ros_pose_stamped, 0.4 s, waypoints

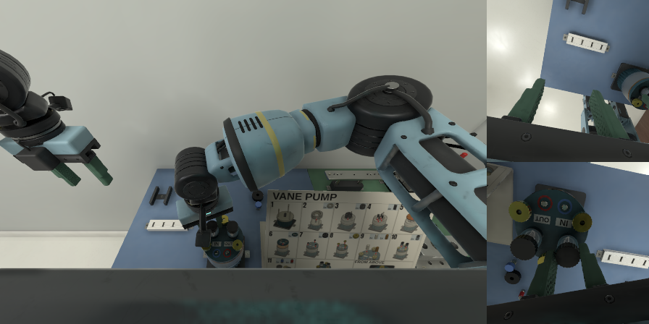R 290 83 183, 0 0 -100, -39 92 0, 30. L 327 331 328, 0 0 -100, 2 -100 0, 60. Base. Head 0 46. Camera 93 0 622, 70 0 -72, 0 -100 0
right_pose: {position: {x: 0.2896, y: 0.0829, z: 0.1832}, orientation: {x: 0.199, y: -0.980, z: 0.000, w: 0.002}}
right_gripper: {position: 0.0297}
left_pose: {position: {x: 0.3273, y: 0.3309, z: 0.3285}, orientation: {x: 1.000, y: 0.009, z: 0.001, w: 0.001}}
left_gripper: {position: 0.0601}
base: {forward: 0.0000, left: 0.0000, turn_left: 0.000}
head: {pan: 0.000, tilt: 0.800}

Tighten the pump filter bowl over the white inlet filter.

right_pose: {position: {x: 0.2896, y: 0.0828, z: 0.1830}, orientation: {x: -0.003, y: -1.000, z: 0.000, w: 0.002}}
right_gripper: {position: 0.0256}
left_pose: {position: {x: 0.3274, y: 0.3308, z: 0.3285}, orientation: {x: 1.000, y: 0.009, z: 0.001, w: 0.001}}
base: {forward: 0.0001, left: -0.0001, turn_left: 0.000}
